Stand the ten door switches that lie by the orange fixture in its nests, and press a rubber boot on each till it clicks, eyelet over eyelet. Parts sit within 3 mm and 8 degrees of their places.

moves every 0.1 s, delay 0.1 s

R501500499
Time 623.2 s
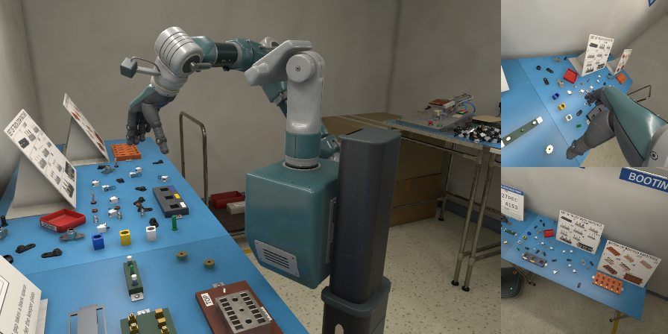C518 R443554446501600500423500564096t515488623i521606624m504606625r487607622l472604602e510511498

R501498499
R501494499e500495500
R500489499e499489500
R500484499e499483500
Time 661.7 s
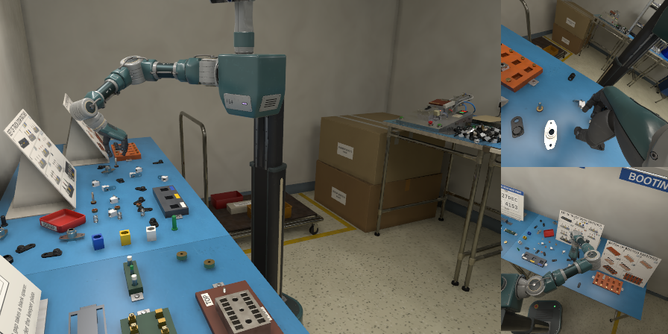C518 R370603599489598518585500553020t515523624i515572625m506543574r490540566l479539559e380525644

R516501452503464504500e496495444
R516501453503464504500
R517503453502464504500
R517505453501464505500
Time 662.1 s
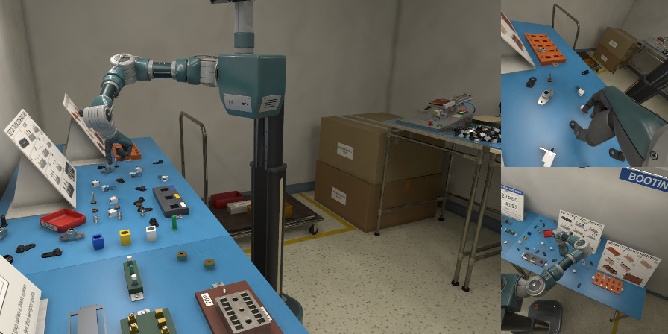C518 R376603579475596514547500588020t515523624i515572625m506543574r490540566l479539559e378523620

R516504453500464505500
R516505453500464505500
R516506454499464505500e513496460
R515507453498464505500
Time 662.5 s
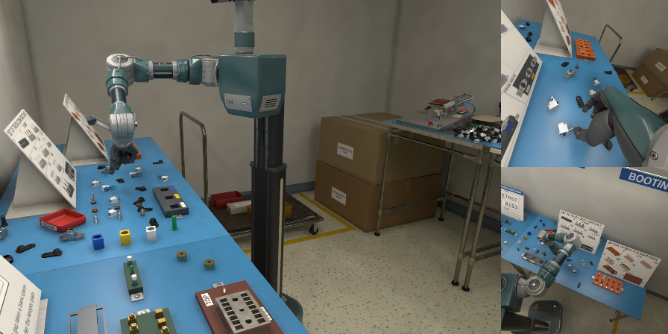C518 R382606558466594499496500600020t515523624i515572625m506543574r490540566l479539559e382523601

R514506456498466505500
R513506461498469504500
R511508467498474503500
R508508475498480503500
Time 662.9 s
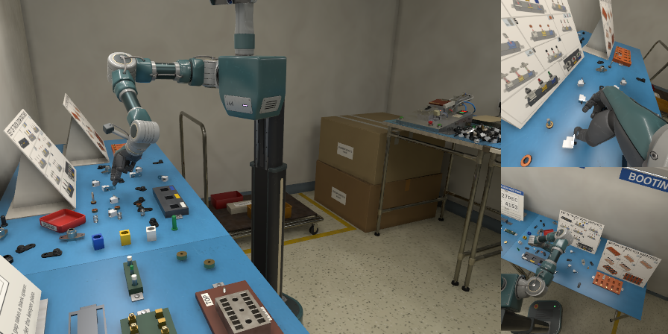C518 R387609539465591479449500586020t515523624i515572625m506543574r490540566l479539559e387522587

R506507484498487502500
R504507493
R502507499
R501504500500500500500
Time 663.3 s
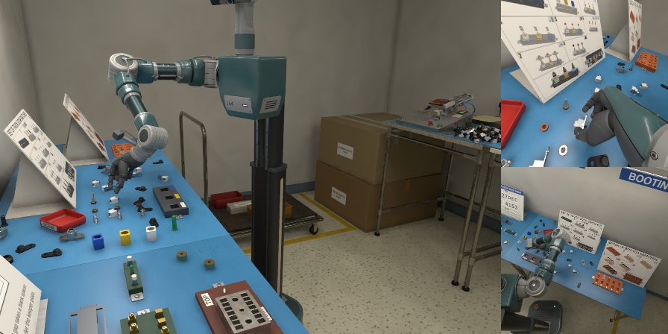C518 R390612531468590470432500574020t515523624i515572625m506543574r490540566l479539559e390523583

R501501500
R501500500
hold
hold
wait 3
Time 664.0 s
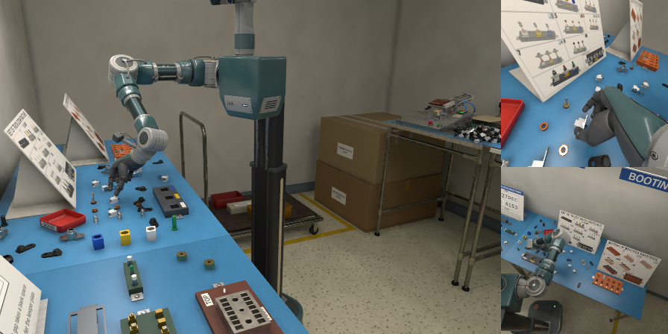C518 R390614531468590470432500574020t515523624i515572625m506543574r490540566l479539559e390524583

R501500501
hold
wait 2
R501509500
R499518500500500501500
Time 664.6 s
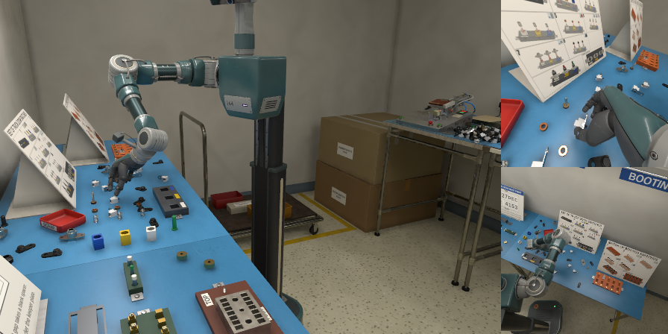C518 R389614531468590470432500574020t515523624i515572625m506543574r490540566l479539559e390524583

R499518500
R500510500
R502504501
hold
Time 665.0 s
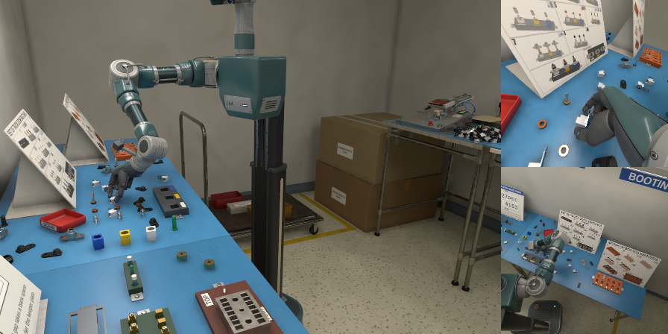C518 R389620531468590470432500574020t515523624i515572625m506543574r490540566l479539559e390528582

hold
hold
Rt500503500i500498500
Rt500505500i500496500
Ri500496500
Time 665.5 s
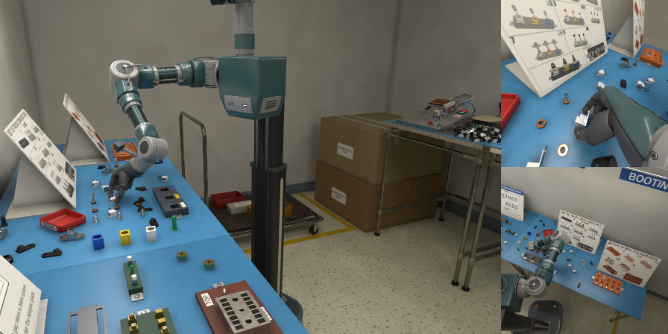C518 R389620531468590470432500574018t515524624i515571625m506543574r490540566l479539559e390528582

Rt500504500i500495500
Rt500504500i500495500
Rt500504500i500495500
Rt500504500i500495500
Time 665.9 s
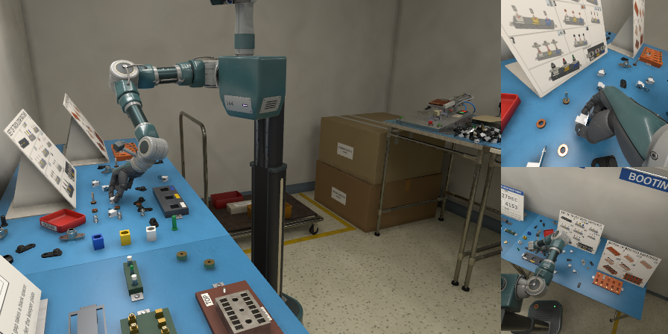C518 R389620531468590470432500574010t515529624i515565625m506544574r490540566l479539559e390528582

Rt500501500i500497500
Rt501504499i501495499
Rt501510497i502490497m500500497r500500497l500501498
R501498499t501514495i502486495l501500497
R501488499m500500497r500500497l501500497
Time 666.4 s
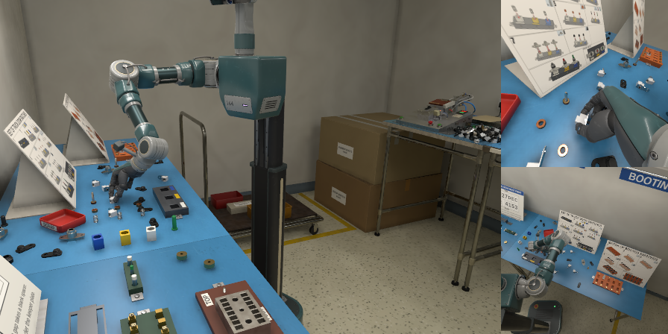C518 R389620531468590470432500574007t515531624i516563626m506544573r490540565l479539559e390528582

R501477501501501499500t501514496i502486496m500500497r500500497l501500497
R505474510504509495500m500500497
R510477520506518491500m500500497r500500497l500500498
R513479528508525487500m500500497r500501497l500500498
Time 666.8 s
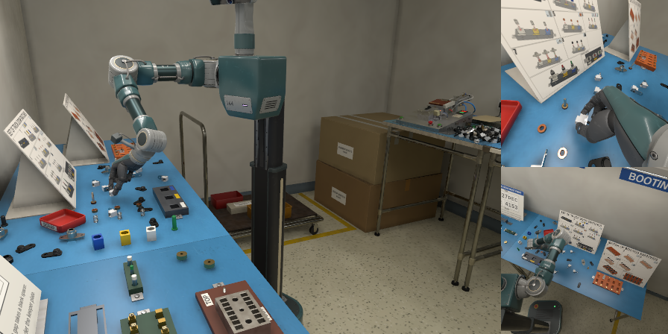C518 R389613533469591474436500577007t515531624i515562625m506544569r490540561l479539555e389524584

R514479533509530484500
R514481536508532481500i502486495m500500497r500501498l500501498
R514483537506533480500
R514486538503533479500m500500497r500501498l500501499e486501539
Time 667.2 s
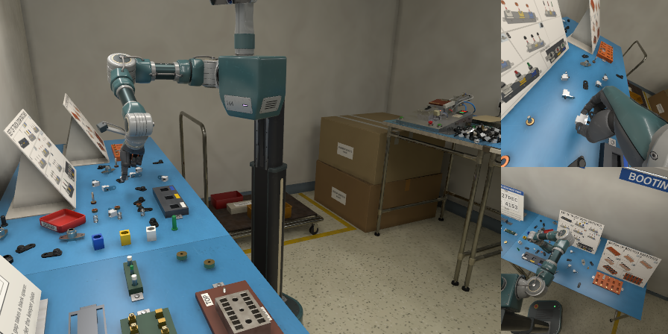C518 R395605547484599495471501596007t515532624i515562625m507544566r490541558l479539553e385522592

R514488538501533479500
R514490539498533480500
R514493540496532480500m500501499r499501499l500501499
R513496536495529483500
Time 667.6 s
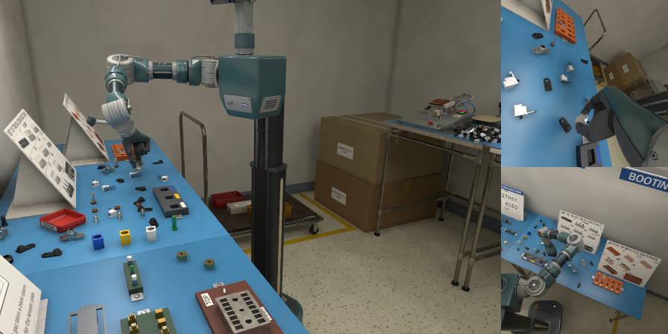C518 R401600563512599497518501598007t515531624i515562625m507544563r490542557l478540552e379523612

R512499529495524486500
R508500517497514492500
hold
R502500499500500499500
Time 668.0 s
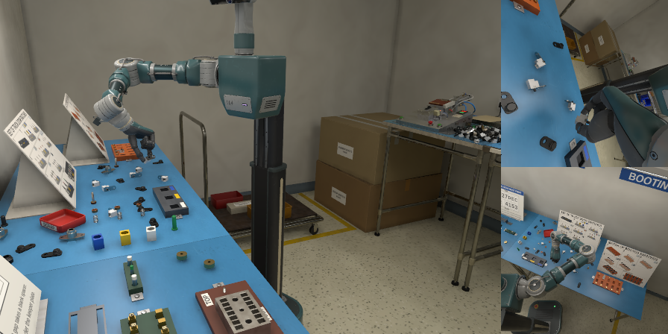C518 R406599574528595484550500587007t515531624i515562625m507545562r489542556l478541551e378526634

hold
hold
hold
hold
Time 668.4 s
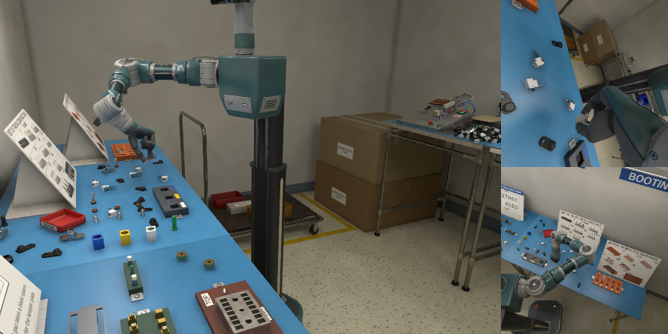C518 R406599574529594484550500587007t515531624i515562625m507545562r489542556l478541551e379526634

hold
R502500501
hold
hold
hold
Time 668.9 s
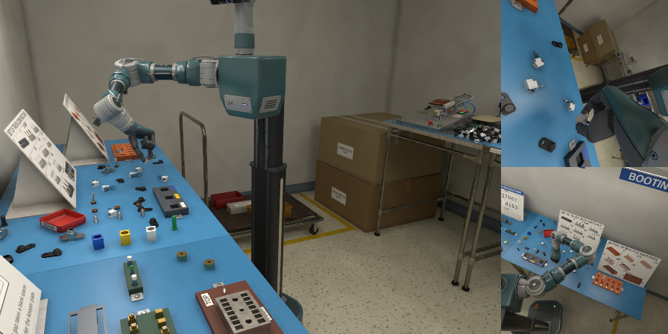C518 R406599574528595484550500587007t515531624i515562625m507545562r489542556l478541551e379527634

B500500499
B497497491
B493492477
B488485460
B483480445
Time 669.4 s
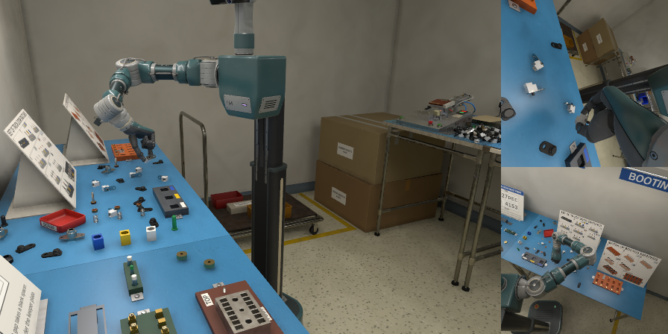C518 R405599578528595484552499585007t515531624i515562625m507545562r489542556l478541551e379527639

B480477435
B478476429
R502499498 B478476429
B479477433
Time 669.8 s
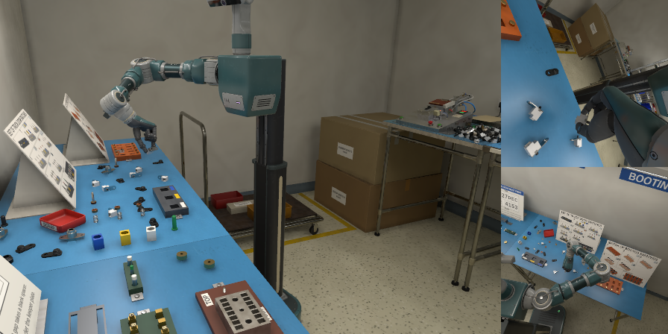C518 R400599610525594478567500575007t515531624i515562625m507545562r489542556l478541551e386526674

B482479441
B486484453
B490489468
B495495485
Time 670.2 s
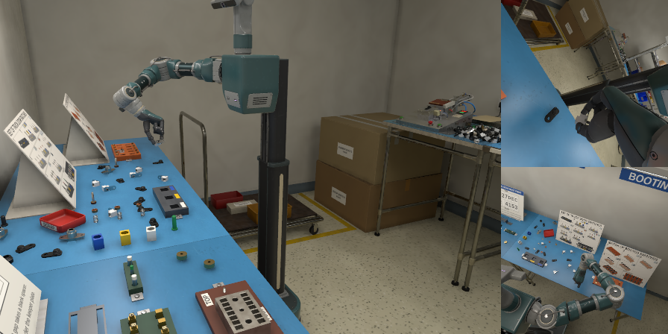C518 R401599640520594474579500562007t515531624i515562625m507545562r489542556l478541551e398527705

hold
hold
hold
hold
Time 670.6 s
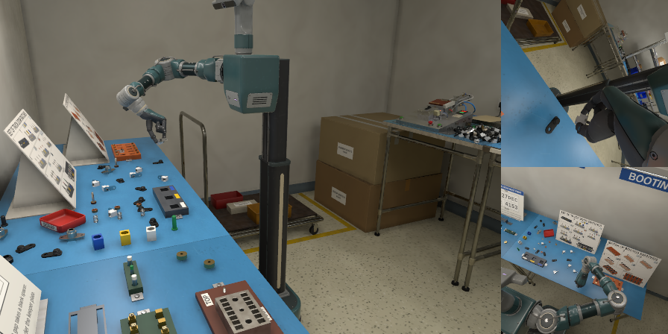C518 R401599643520595474580500560007t515531624i515562625m507545562r489542556l478541551e400527709

hold
hold
hold
hold
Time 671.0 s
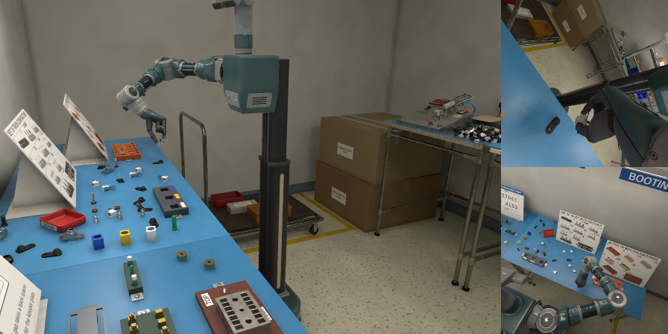C518 R401599644520594474580500560007t515531624i515562625m507545562r489542556l478541551e400527709

R504502489492504494500
R508505478482508489500
R510510470475512485500
R512513467472517485500
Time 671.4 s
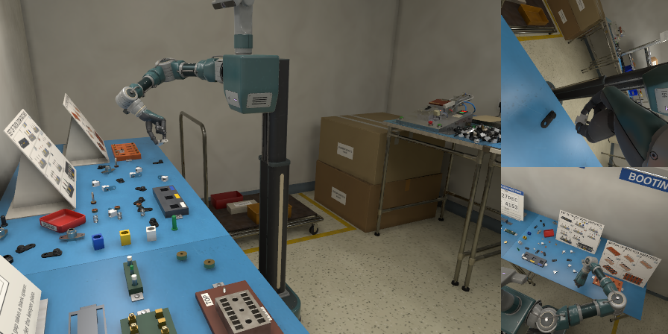C518 R403600639525589462583500555007t515531624i515562625m507545562r489542556l478541551e401529710

R513516468472523488500
R513517472474528492500
R513517478479532495500
R512517482484535498500
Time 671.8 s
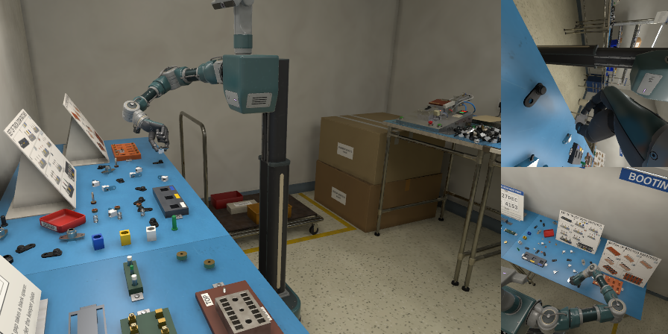C518 R407605624521562425596500527007t515531624i515562625m507545562r489542556l478541551e407539717

R511516486488537500500
R510515488491538502500
R509514491495535502500
R508512494497531501500
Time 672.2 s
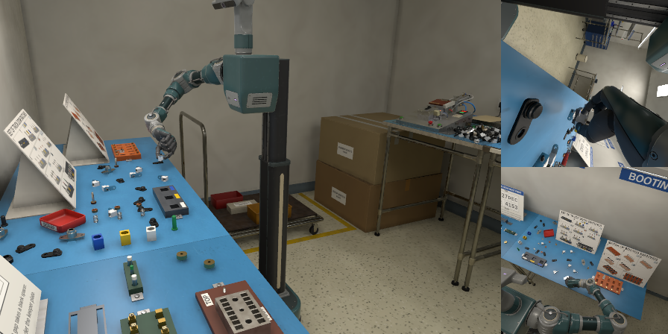C518 R410611617479547414597500476007t515531624i515562625m507545562r489542556l478541551e418544729

R506510495498524501500
R505510497499517501500
R503511498
R502512499500503500500
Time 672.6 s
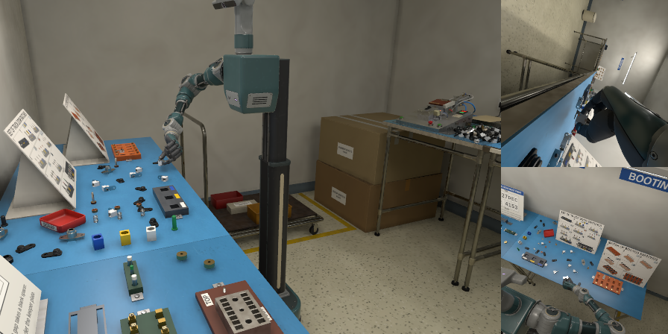C518 R411616616449544426582500443007t515531624i515562625m507545562r489542556l478541551e425550733

R501508499
hold
hold
hold
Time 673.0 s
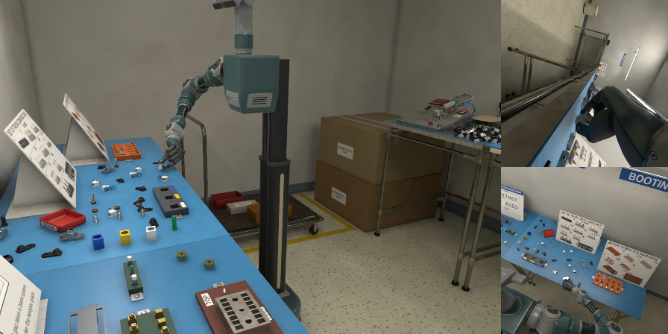C518 R411620616447544427581500441007t515531624i515562625m507545562r489542556l478541551e426553733

hold
hold
R501499498
hold
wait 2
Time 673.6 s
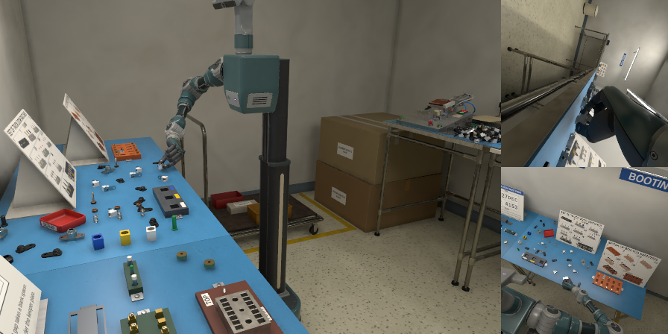C518 R411620616447544427581500441007t515531624i515562625m507545562r489542556l478541551e426553732

R501501500500500501500
R501503500t502515496r500501500
R501505499
R501505499
R501504499
